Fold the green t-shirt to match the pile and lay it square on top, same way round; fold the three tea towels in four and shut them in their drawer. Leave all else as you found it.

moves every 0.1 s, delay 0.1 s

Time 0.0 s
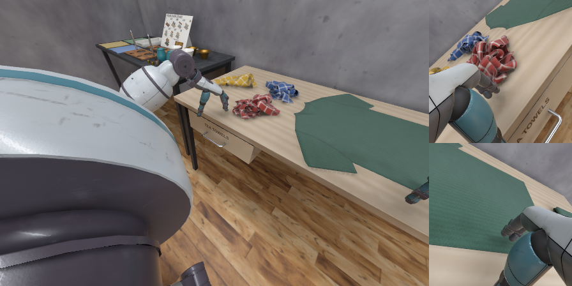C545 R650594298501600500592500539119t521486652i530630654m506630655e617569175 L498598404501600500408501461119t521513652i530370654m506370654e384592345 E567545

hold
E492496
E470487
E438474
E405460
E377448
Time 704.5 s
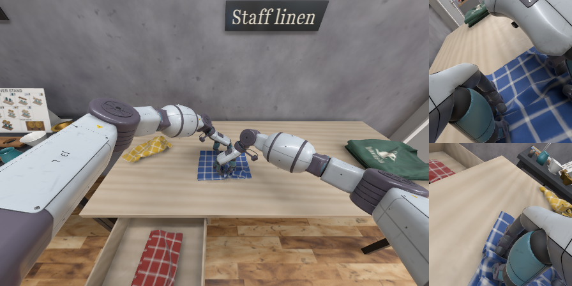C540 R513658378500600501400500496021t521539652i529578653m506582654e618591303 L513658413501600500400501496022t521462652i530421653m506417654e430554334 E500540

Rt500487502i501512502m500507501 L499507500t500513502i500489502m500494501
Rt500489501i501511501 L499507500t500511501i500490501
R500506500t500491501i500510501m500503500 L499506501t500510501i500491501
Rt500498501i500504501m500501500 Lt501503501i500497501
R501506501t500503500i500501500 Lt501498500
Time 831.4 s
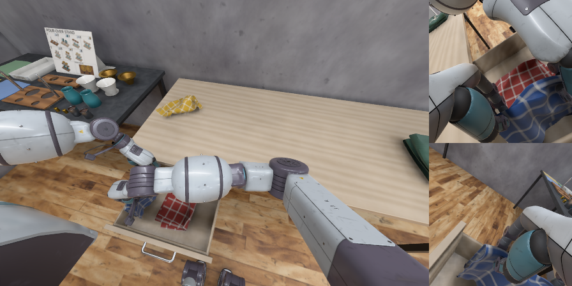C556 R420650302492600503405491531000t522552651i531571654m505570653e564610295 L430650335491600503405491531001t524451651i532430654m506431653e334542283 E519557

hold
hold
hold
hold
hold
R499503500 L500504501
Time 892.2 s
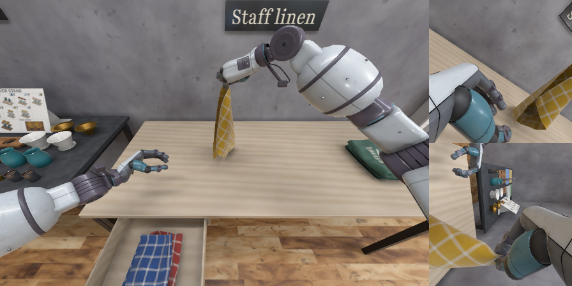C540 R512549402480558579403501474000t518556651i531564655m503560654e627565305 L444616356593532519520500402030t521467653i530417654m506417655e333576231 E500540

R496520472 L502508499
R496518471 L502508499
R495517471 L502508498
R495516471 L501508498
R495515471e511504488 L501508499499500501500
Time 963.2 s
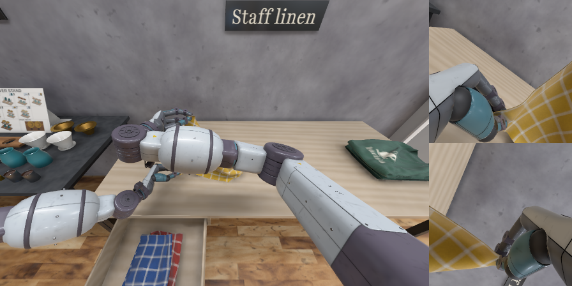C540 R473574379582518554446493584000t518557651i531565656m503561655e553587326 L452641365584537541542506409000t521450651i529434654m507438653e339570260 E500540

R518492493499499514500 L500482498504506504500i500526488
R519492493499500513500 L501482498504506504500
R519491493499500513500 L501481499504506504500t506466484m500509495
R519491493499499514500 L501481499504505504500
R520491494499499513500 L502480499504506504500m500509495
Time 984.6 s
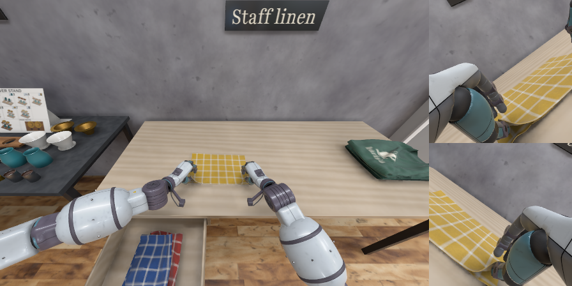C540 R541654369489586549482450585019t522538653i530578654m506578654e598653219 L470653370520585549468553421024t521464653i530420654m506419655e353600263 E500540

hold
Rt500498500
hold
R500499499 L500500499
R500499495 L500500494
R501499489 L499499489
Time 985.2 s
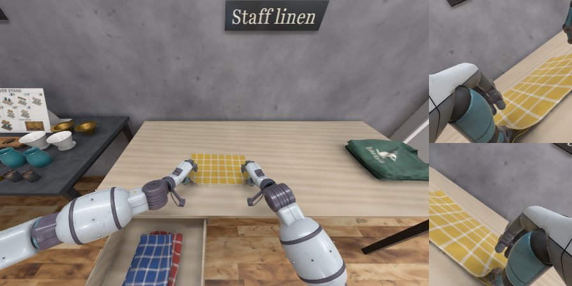C540 R541654368489586549482450585032t521532653i530584654m506584654e598653218 L470654369520585549468553421032t521468653i530416654m506416655e353600262 E500540

R502497483500500499500 L498497483500499500500
R503494479 L497494479
R504490477 L495490478e489489489
R506486478500499500500 L493486479
R508483483499497500500 L493482482499502501500
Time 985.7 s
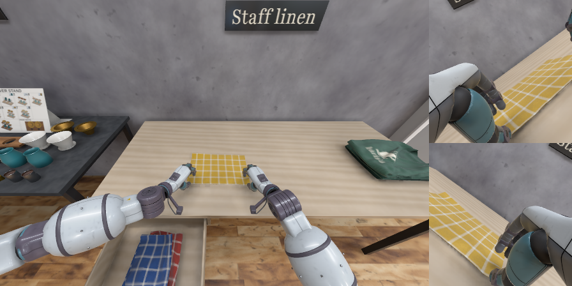C540 R543651358490586549482450584032t521532653i530584654m506584654e601651209 L468650360520585549469553421032t521468653i530416654m506416655e348597256 E500540

R510481488498495499500 L493482486497504501500
R512478492496491499500 L492479492496506502500
R512478495495487499500 L490479496495508503500
R511477497495485499500 L489478499494510503500
R509478498495485498500 L488478501493510503500
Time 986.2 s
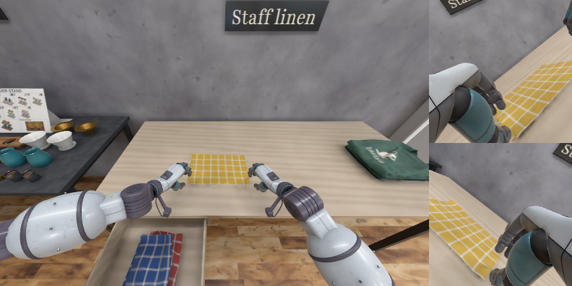C540 R548640353485589543468454583032t521532653i530584654m506584654e626636216 L463640354521588542459547422032t521468653i530416654m506416655e341582255 E500540

R507478499495485498500 L489479503493511503500
R504479501494485498500 L490480505494511503500
R503481504494485498500 L492481509495511503500
R503482506495485497500 L493482513495512503500
R504483508495486497500 L494482517495512503500e501466519
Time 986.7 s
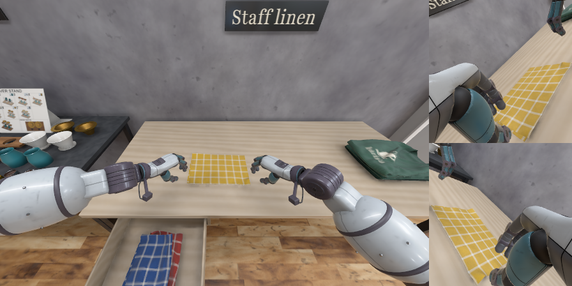C540 R550629352480593530444464574032t521532653i530584654m506584654e646614232 L458630356522593529441537428032t521468653i530416654m506416655e337564259 E500540

R505483510495486497500 L495482519495511504500
R504485510495487498500 L496484520495511504500
R504487509496488498500 L497487519496510503500
R503491507497491498500 L498491516497507502500
R502493505498494499500 L499494511498504501500
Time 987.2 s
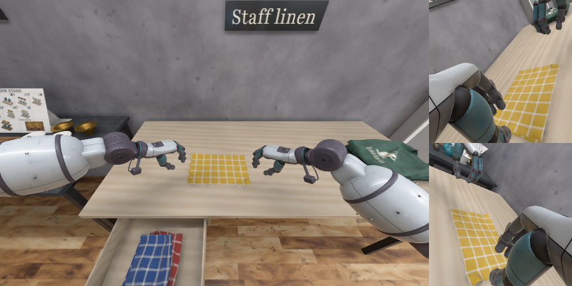C540 R552622356480596518426473562032t521532653i530584654m506584654e650605245 L456622364521596518426527438032t521468653i530416654m506416655e340552269 E500540

L500496506499502501500
R500498501499499500500
R500499500
hold
hold
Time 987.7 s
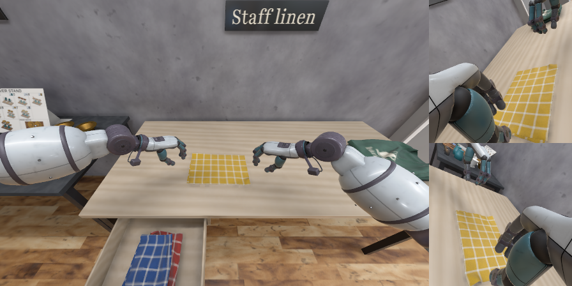C540 R553620357480597515423475559032t521532653i530584654m506584654e650604247 L456620367520597516424526440032t521468653i530416654m506416655e341552271 E500540

hold
R497500502500498499500t500497500i500503500m500503500 L503500506499502500500t501503500i500498500m500497500
R493500503500496498500t500493500i500507500m500506500 L508500513499505501500t501506500i500494500m500494500
R488501505499494498500t500490500i500510500m500509500 L513500521499507502500t500509500i500491500m500491500e515498526
R485503507498492497500t500489500i500511500m500510500 L516501525498508503500t500510500i500490500m500490500e519497532
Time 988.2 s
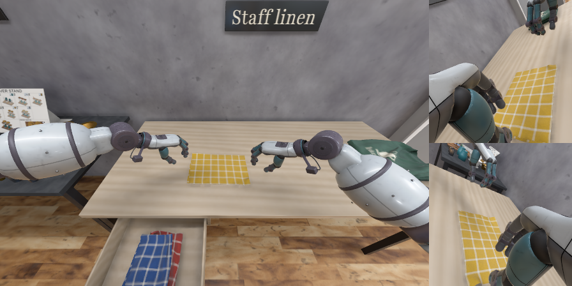C540 R550620358481597514420476555044t521526653i530590654m506590654e648605251 L459621372519597514420524445043t521474653i530410655m506410655e344552277 E500540

R483503508498490497500t500489500i500511500m500511500 L519501528498510504500t500511500i500489500m500489500
R481503508498489497500t500489500i500510500m500511500 L521502527498511504500t500511500i500489500m500489500
R480502508498489496500t500491500i499509500m500509500 L522500527498511503500t500510500i500491500m500491500
R480504507498489496500 L521501526498510503500
R479505508498490496500i500502500 L522502525499510504500
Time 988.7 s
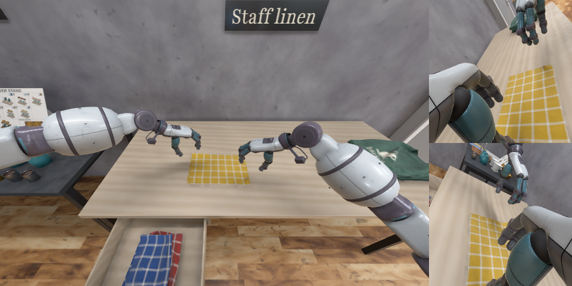C540 R540622361486599507409484539074t521511654i530606655m506605654e638608266 L470621385515599506410516461074t521489654i530395655m506395655e358554296 E500540

R478505508498490497500 L522501524499511504500
R478505509498490497500 L523501523499511504500e534502530
R477506509499490496500 L523503521499510504500e534502528
R475507509499491496500 L525506520499509504500e535502527
R472511509499492497500 L526512519499508503500e537506526
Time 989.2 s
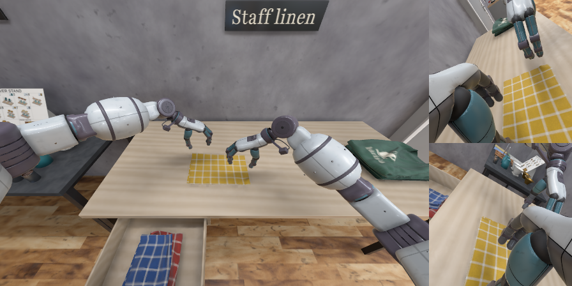C540 R527626366492600502403492521076t521510654i530606655m506606654e626609281 L482623397509600501403509479075t521490654i530394655m506394655e377557312 E500540

R471512511500492497500 L528513520500508503500
R471513511500492497500 L529516518501508503500
R472516510500492497500 L528521515500508504500
R474517509500492497500 L525523512500507504500
R478518507500492497500 L522523509501507503500e534508514
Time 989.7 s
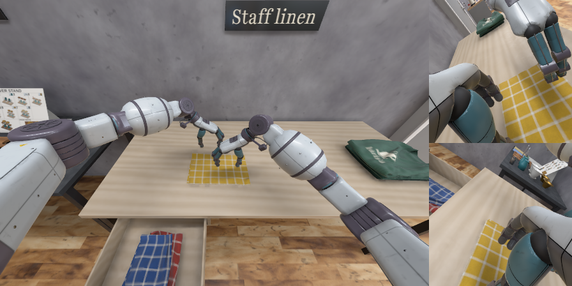C540 R512634371498600500400498506076t521510654i530606655m506606654e611611293 L497633406503600499400503494075t521490654i530394655m506394655e399562323 E500540

R483521504500494498500 L517524505501507503500
R487524502500497499500 L513526502
R490527501 L510528501
R493528500501500500500 L507528500
R494526499 L506526500e509512500
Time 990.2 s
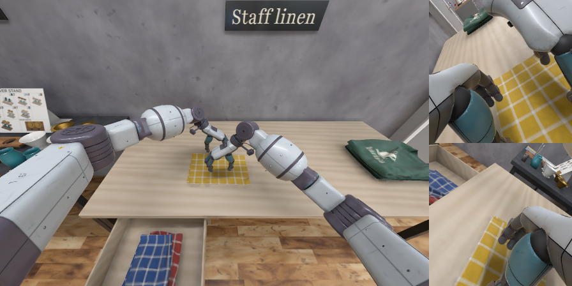C540 R506647373500600500400500500076t521510654i530606655m506606654e604615294 L504647407501600499400501500075t521490654i530394655m506394655e410570326 E500540

R496522499 L503521500e507508500
R499515499 L502514499
R500507499 L501508499
R500503499
hold
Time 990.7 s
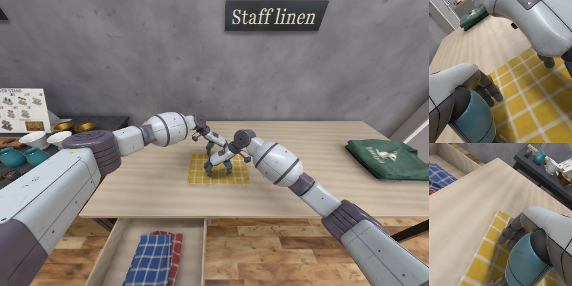C540 R505654373500600500400500500076t521510654i530606655m506606654e603618292 L505654407501600500400501500075t521490654i530394655m506394655e412573326 E500540

hold
hold
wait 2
R500502500 L500502500
R500506500 L500505500
R500509500 L500508500
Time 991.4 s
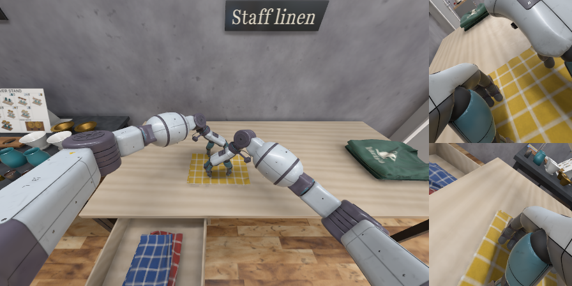C540 R505655373500600500400500500076t521510654i530606655m506606654e603618292 L505655407501600500400501500075t521490654i530394655m506394655e412573326 E500540

R500509500 L500509500
R500508500 L500509500
R500508500 L500508500
R500508500 L500507500
R501507500 Lm500499500
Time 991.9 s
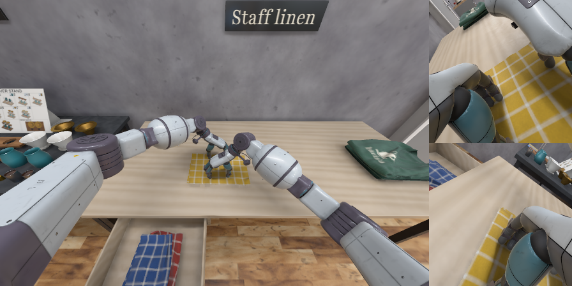C540 R505658373500600501400500500076t521509653i530606655m506606654e603619292 L505658408501600500400501500076t521491653i530394655m506395654e413576326 E500540

R501506501m500501501
R501505501
L499505500
Rm500502501 Lm501498501
L500504500
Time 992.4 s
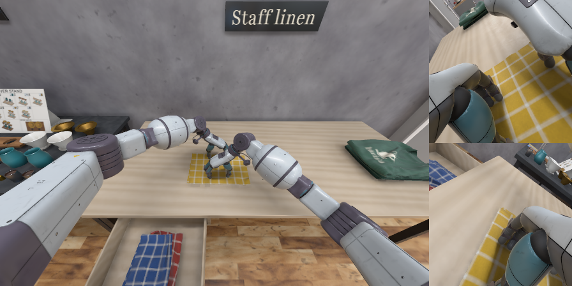C540 R505658373500600501400500500076t521509653i530606654m506606654e603619292 L505658408501600500400501499076t521491653i530394655m506394654e413576326 E500540

Rt501501499 Lt501499500
hold
R500504501m500502502
Rt501501500
hold
R501505500t500500501 Lm500498501
Rm500503501
Rm500503501 Lt501499499
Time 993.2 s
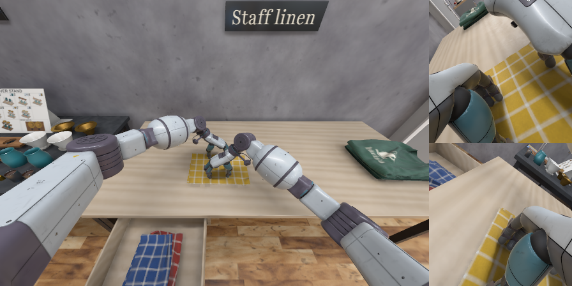C540 R505658373499600501400499500075t522510653i530606654m506606655e603619291 L505658408501600500400501499075t521490653i530394655m506394654e413576326 E500540

Rm500503501
R500505501t499499500 Lt501499500m500497501
Rm500503501
R501505501499500500500 L499505500499501500500t500501501
R501506500499500501500m500504500 L499505500499501499500
hold
Rt500498500 L499506501
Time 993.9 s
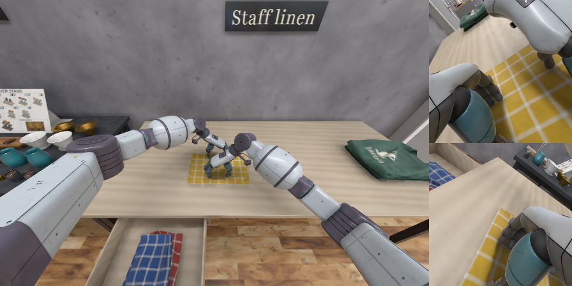C540 R505658373498600501400498500076t521510653i530606654m506608655e603620291 L505658408502600500400502500076t521490653i530394655m506392655e413577326 E500540

R500505501 Lm500499499
Rm499501500
R500506501
Lt500502500m499500500
Rm500500501 Lm499501500
hold
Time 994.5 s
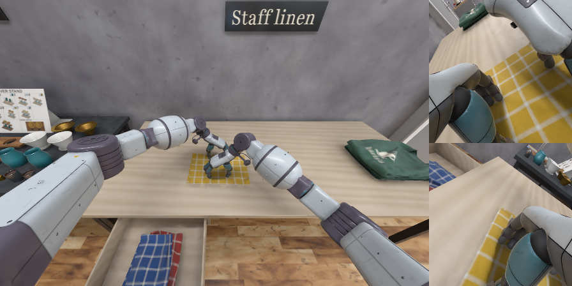C540 R504658373499600501400499500076t521510653i530606655m505607655e603619292 L505658408501600500400501500076t521489653i530394655m505393654e414576326 E500540

hold
Lm500501500
hold
L500505501500499501500t500503500
Lm501501501
hold
R501505501m501500500 L499506501t500499500
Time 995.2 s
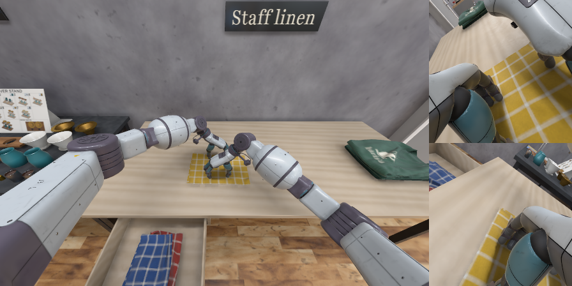C540 R504658373498600501400498500077t521509653i530606654m506607655e603620292 L505658408500600500400500500077t521492653i530394655m506393654e413576326 E500540

L499506500
R501506501
Rt500499500
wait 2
Rt500503500i500497500m499497500 Lt500497500i500503500m500503500
Rt500514500i500491500m500495500 Lt500493500i500505500
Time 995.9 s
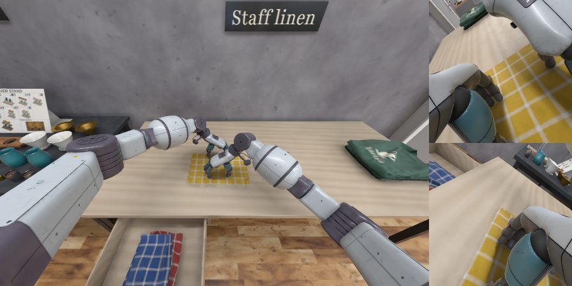C540 R505658373499600501400499500076t522510653i530606655m506607655e603619292 L505658408501600501400501499077t521491653i530394655m506394655e413576326 E500540

Rt501529497i499481499m500490499 L499505500t501477498i500514499m500508499
Rt502539494i499477497m500487498 L499505501499501501500t503462494i500523497m500513498
R500505500t503534492i500479496m500485497 Lt503461492i500525496m500516498
Rt502517496i500486497m500488499 Lt502476494i500519496m500514498
Rt500502499i500495499m500494500 Lt500493498i500509498m500507500
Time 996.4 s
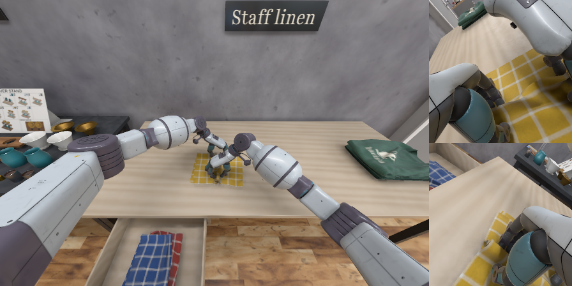C540 R505659373498600500400498500014t523549647i529579651m506589652e603620291 L505659408500600500400500500016t524452647i530420652m506411652e414576325 E500540

R500502500t499486504i500507502m500503502 Lt499513504i500494502m500497502
Rt498473506i500518504m500510503 Lt498528507i500482504m500489503
Rt498472505i501519503m500512502 Lt498530506i500480504m500487503
Rt499477503i501516502m500511502 Lt498522503i500482502m500489502
Rt499483501i501510500m500507501 Lt499515501i500488500m499493501
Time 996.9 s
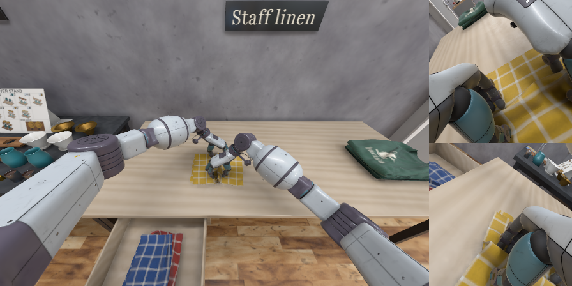C540 R505658373498600501400498500048t521527652i530594655m506596654e603620291 L505658408500600500400500500048t522475653i530407655m506405654e414576326 E500540

Rt500487501i500503500 L500506500t500510500i500492500m499495501
Rt500490500
Rm499502500 Lm500497501
Rt501500500 L500505500t501498500m500498501
Rt501514499i500493499m500497499 Lt501485499i500507500m500503500
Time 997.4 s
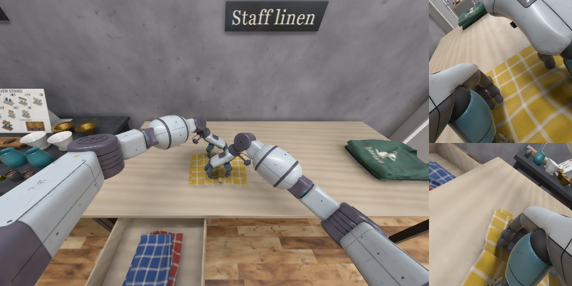C540 R505658373499600501400499500066t520513653i530599655m506599654e603620292 L505658408500600500400500500065t521485653i530398655m506401654e414576326 E500540

Rt502528497i499485498m500492499 Lt502472496i500516498m500508499
Rt504540492i499478496m501488498 Lt503462491i500524496m501512497
Rt503530493m500489498 Lt502475494i500518497m501512498
Rt501512498i500491499m500491500 Lt501491498i500508499m500506500
R500503500t499496503i500499501 Lt499511504i500495501m500498501
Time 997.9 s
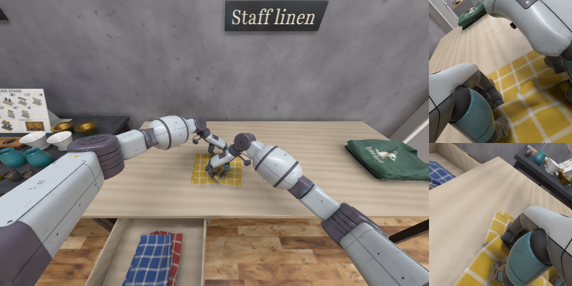C540 R505659373498600500400498500010t524551646i529578651m506587652e603620291 L505659407501600500400501500010t523449646i530421652m506415652e413576325 E500540

R500504500t499490505i500503502 Lt498525506i500487502m500492502
R501505500t499491503m500498501 Lt498527505i500485502m500491502
Rt499493502 Lt499521503i500487502m499492502
R501506500t499494502m500499501 Lt499516502i500492502m499494502
Rt499494502i501503501m500499501 Lt500512501i500495501
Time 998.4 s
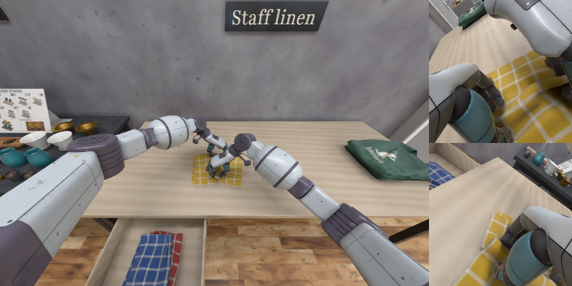C540 R505659373498600501400498500016t522544650i529578653m506583653e603620291 L505658408500600500400500500049t521475653i530405654m506406654e414576326 E500540

Rt499493502m500500501 Lt500509501m500497501
Rt499492502i500503501m500501501 L500506501t500497500i500503500m500503500
Rt499488502i500507501m500505501 Lt500491499i500505499m500502499
R502506500t500484502i500510501m500508501 Lt501478497i500513498m500506499
Rt500484502i500510501m500509501 L499505501t503465492i500520496m501510498
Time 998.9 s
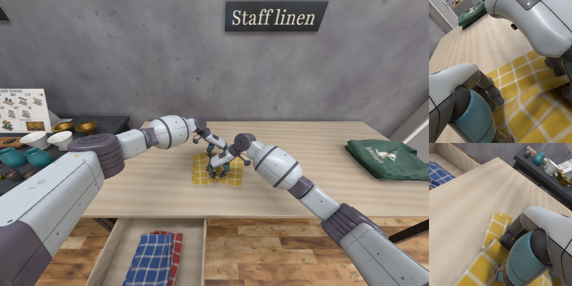C540 R505658373498600501400498500024t521539652i530583654m506584654e603620291 L505658408500600500400500500051t521478653i529407654m505407654e414576326 E500540

R501506501t500485502i500508501m500508501 Lt504463489i500522494m501512497
Rt500486502i500506501m500506501 Lt502480494i500514497m500510498
R501505500t500487501i500505500 L500503501t500497500i500505500m500506500
Rt501488501m500503501 Lt499506503i500501501m500502501
Rt501490501i500501500 L500504501t498509504i500499501m500500501
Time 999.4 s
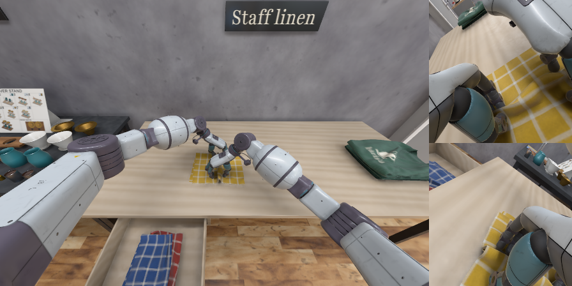C540 R505658373499600501400499500049t521524653i530594655m506593654e603619291 L505659408500600500400500500004t524447647i530425652m506420652e414576326 E500540

Ri500498500 L500505501t498509504i500498502m500500502
Rt501505500i500497500m500499500 Lt499507503i500497502
Rt502517498i500492499m500495499 Lt499505502
Rt502526495i500487497m500492498 Lm500500501
R500505501t502523495i500488497m500492498
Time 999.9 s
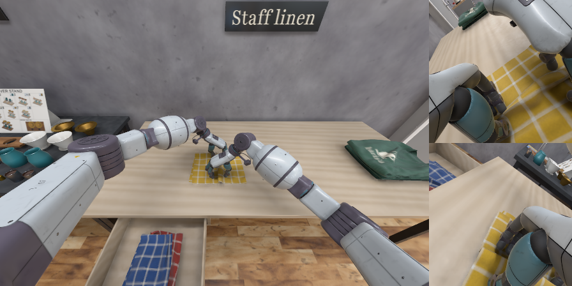C540 R505658373499600501400499500040t521529653i530588654m506591654e603620292 L505659408501600500400501500014t522457652i530425653m506421653e414576326 E500540

Rt502519495i500489498m500492499 Lt499504501i500495501m500499501
R500503501t500505499i500496500 Lt499508501i500492502m500495501
R500504500t499497502i500500501 L499505500t499513502i500488502m500491501
Rt499493503i500503501m500499501 L500505500t500513501i500488501m499490501
R501505500t499493503i500503502 Lt500511501i500489501m499492501
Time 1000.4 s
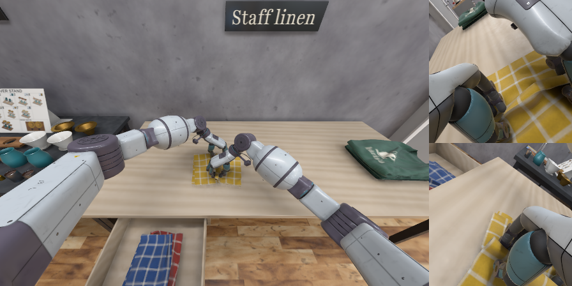C540 R505659373498600501400498500012t522546650i530577652m506581652e603620291 L505658408500600500400500500027t521465653i529419654m506416654e414576326 E500540

Rt500494502 Lt500509500i501491501m500494500
R501506500t500494502i500503501m500500501 Lt499507500i501493501
Ri500503501m500499501 Lt499506500i501494501
Rt500494502m500500501 L500505501t499497501i500501501m500503501
R501506500t500492502i500505501m500502501 Li500502501
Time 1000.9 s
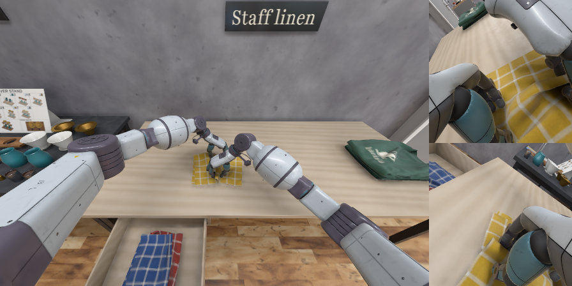C540 R505659373498600501400498500017t522543651i530579653m506581653e603620291 L505658408501600500400501500044t522475653i530412654m506409654e414576326 E500540

Rt499489502i500506501m500504501 Lt500495500m500504500
R501506501t500488502i500506501m500505501 Lt501486497i500508498m500505498
Rt500488502i500505501 Lt502475493i500516496m500509497
Rt500488502i500504501m500504501 Lt502478494
R501506500t500488502i500504501 Lt500491498i500507499m500504500
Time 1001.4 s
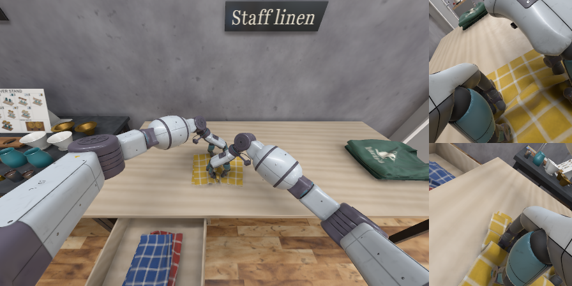C540 R505658373498600501400498500028t521536652i530584654m506585654e603620291 L505659408501600500400501500012t523454649i530424652m506419652e414577326 E500540

R501505500t500489501 L500503500t499503502i500500501
Rt500490501 L500504500t499507503i500498501m500500501
Ri501502500 Lt499507502i500498501m500500501
Ri501501500 L499505500t499505502
Lt499505502i500497502
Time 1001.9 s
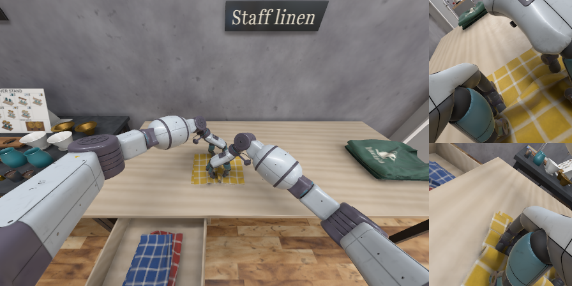C540 R505658373498600501400498500039t521528653i530587655m506587654e603620292 L505659408501600500400501500012t522456651i530426652m506421653e414576326 E500540

Rt501502500i500496499m500497500 Li500497502m500499501
Rt501507499i499494499m500498500 Lt500507501i500495501m500498501
Rt502522495i499485496m500493498 Lt500508501i500492501m500497501
Rt504535489i499479493m501489496 Lt500509501i500491501m500497501
Rt504533488i500480493m501488496 Lt500508502i500492502m500496501
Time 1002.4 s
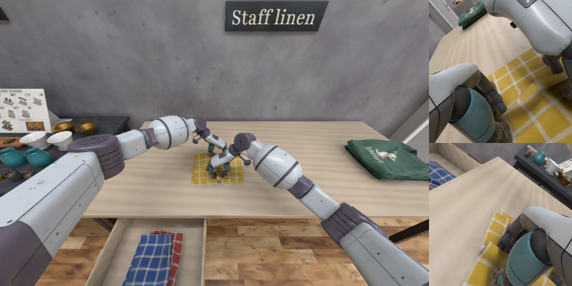C540 R505659373498600501400498500007t522548649i529572651m506579652e603620291 L505658408500600500400500500021t521462652i530422653m506420654e414576326 E500540

Rt502516494i500489497m500492498 Lt500508502i500493502
R500503500t501508498i500493499m500498501 L500505500i500493502m500497501
R500505500t500503500i500496500 Lt500506501m500498501
Rt500499502i500499501m500501502 Li501494501
Rt500497502i500500501
Rt500497502i500501501 L500505501t500497500i500502500m500503500
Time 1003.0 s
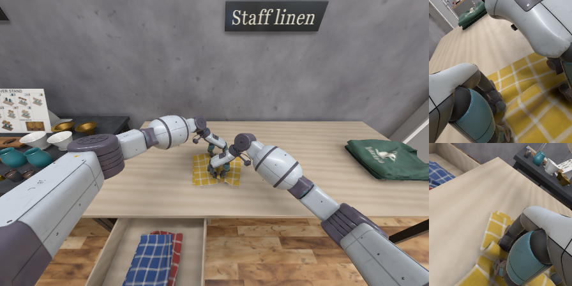C540 R505659373498600501400498500003t522549650i530570652m506574653e603620291 L505658408500600500400500500031t521468653i530416655m506416655e414576326 E500540

Rt500493502i500505502m500503501 Lt501486497i500508498m500504498
Rt499489502i500508502m500505501 Lt503473492i499517495m500509497
Rt499488503i500509502m500505501 Lt504466488i499522493m500511496
R500506500t499488503i500510502m499504501 L500504500t502479492i500514496m500508498
R501505500t499488503i500509502m499503501 Lt501489496i500509497m500504499
